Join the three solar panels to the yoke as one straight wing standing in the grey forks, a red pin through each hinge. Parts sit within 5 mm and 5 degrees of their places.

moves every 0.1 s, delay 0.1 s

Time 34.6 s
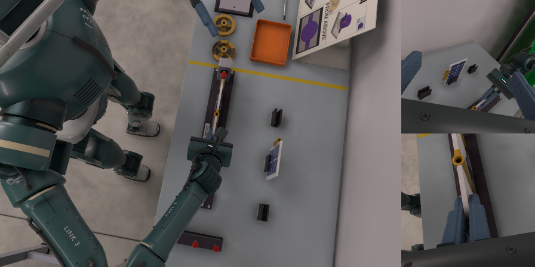C577 R513737305512573567598501481006e462669213 L525666348549528417416490447110e477704442

hold
R499498498500500500516
R499486494
R498473488
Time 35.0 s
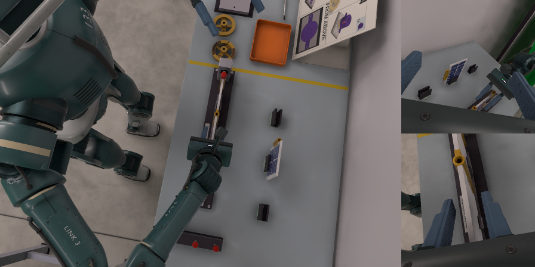C577 R513735304512573567598501481034e462669212 L526666348549528417416489447110e477704442

R496467477500503500500
R494469467500507500500
R492478457500511500500e456488478
R491488451500514500503e449493478
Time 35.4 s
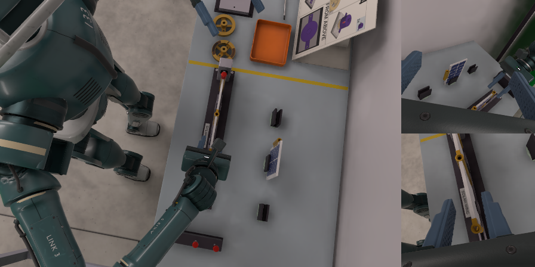C577 R510722291519573565596500472034e447663204 L525666348549528417416490447110e477704442

R490494448501516500500e447499483
R490497448501516500500
R491499448500516500500
R490499448500516500500
